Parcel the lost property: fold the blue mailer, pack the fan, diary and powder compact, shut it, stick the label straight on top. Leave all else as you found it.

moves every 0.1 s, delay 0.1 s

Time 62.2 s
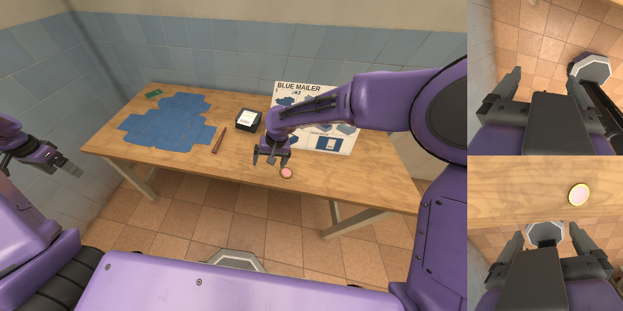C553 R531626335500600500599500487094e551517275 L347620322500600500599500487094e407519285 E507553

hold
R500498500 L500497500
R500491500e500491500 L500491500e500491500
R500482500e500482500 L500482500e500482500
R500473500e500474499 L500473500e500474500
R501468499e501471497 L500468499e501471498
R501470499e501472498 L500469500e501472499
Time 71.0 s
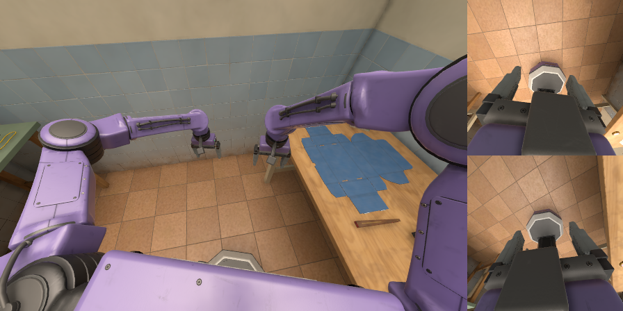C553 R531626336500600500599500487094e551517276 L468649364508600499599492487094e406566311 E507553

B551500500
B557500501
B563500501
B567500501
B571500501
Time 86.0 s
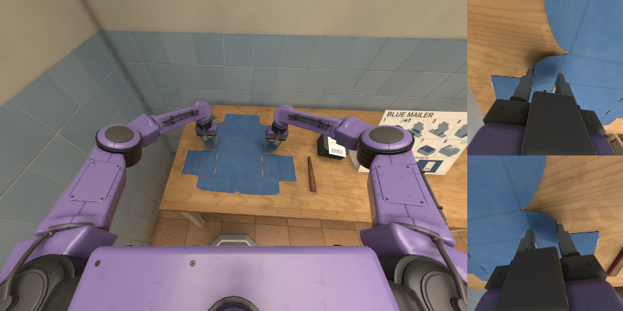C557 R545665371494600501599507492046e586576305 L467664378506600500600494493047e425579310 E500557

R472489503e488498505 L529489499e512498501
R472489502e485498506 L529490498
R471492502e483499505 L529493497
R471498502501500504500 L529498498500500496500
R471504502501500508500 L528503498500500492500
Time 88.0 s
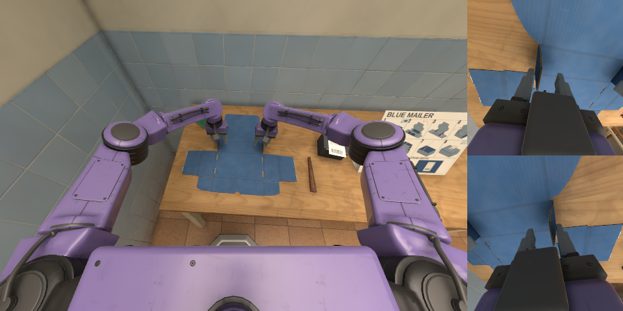C558 R532661369491600501599509493045e583574305 L479661374509600500599491492045e428577309 E500557

R512503435 L479503436
R515505435e527493486 L475506437e451484483
R519508437e540493473 L472509440e453490480
R521510438e539497471 L470510442e456493478
R521509441e538501468 L471508445e462493479
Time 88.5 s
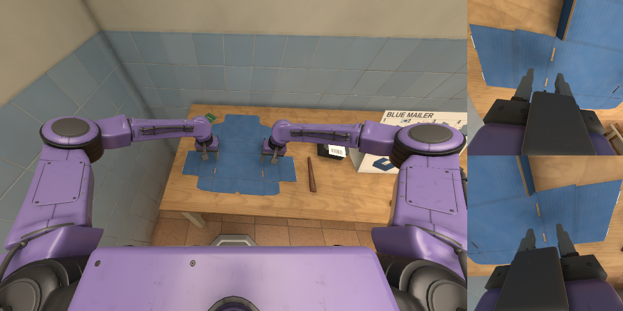C557 R538662344492600501599508493045e600567297 L469662349509600501599491492045e405569304 E500557

R514506458 L481505460e474495484
R507503478 L490503478
hold
hold
hold
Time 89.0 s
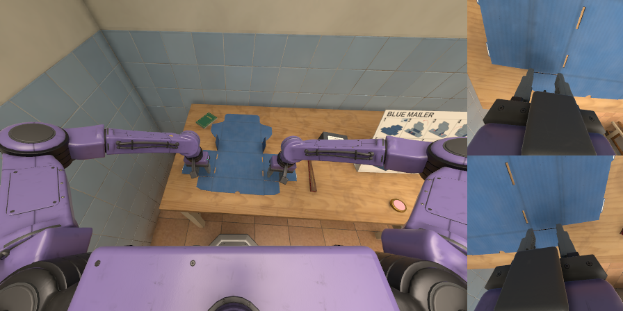C557 R544664328491600501599509493045e610567288 L461664334509600500599491492045e394566298 E500557

R508503479 L490503481
R514505461 L482505464
R513505461 L482505464e478500483
R507502478
R502501494 L497501494
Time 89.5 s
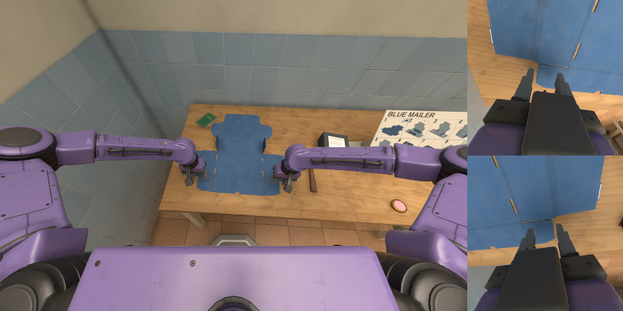C557 R547666319491600501599509493045e615567283 L457666326509600500599491492045e389566294 E500557

hold
hold
hold
hold
R500499499
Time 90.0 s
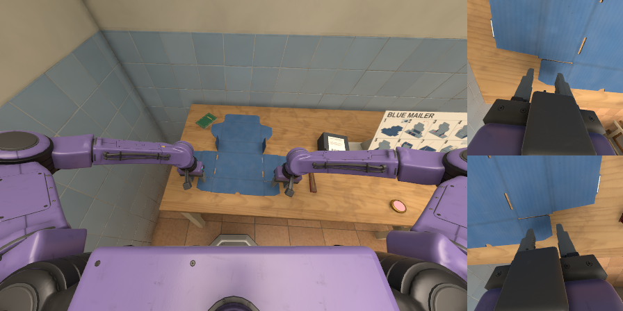C558 R548667317491600501599509493045e615568282 L456667324509600500599491492045e388567292 E500557

hold
hold
R500510499e499506502 L501509500
R499519499e497511505 L502518499
R498521499 L503521499
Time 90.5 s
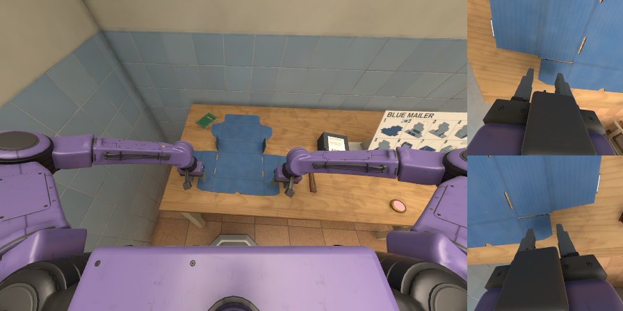C557 R548667317491600501599509493045e615568282 L456667324509600500599491492045e388567293 E500557

R497515500 L503516500
R496507501 L504508500
R495503500 L506503499500500500500
R493501500 L508500499
R492500500 L508500499
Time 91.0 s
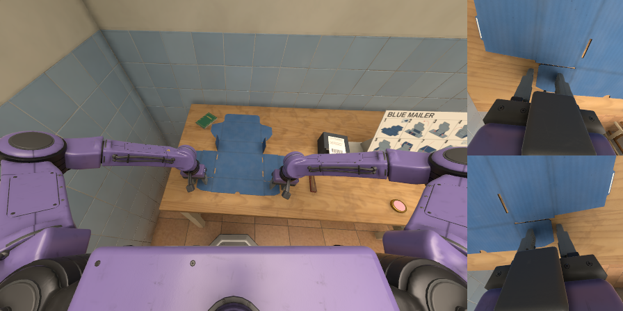C557 R547673317491600501599509493045e613571285 L458673324508600500599492492045e391570295 E500557

L506500500
hold
R497499500 L502499500
R498498500 L502497500
R498495500 L502495500
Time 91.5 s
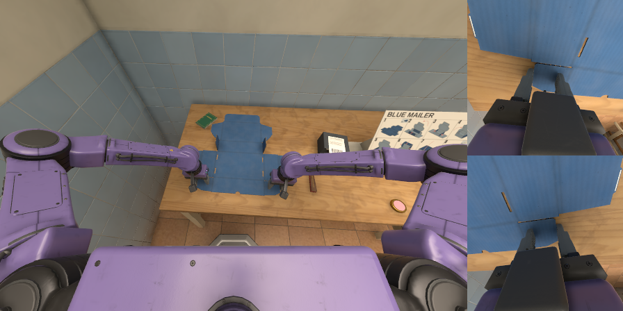C557 R545673317492600501599508492045e612571286 L460673324508600500599492492046e392570297 E500557

R498493500 L502493500
R496490500 L503490499
R495487500 L504487499
R493482500 L507482499
R489478501 L511478499e499490499
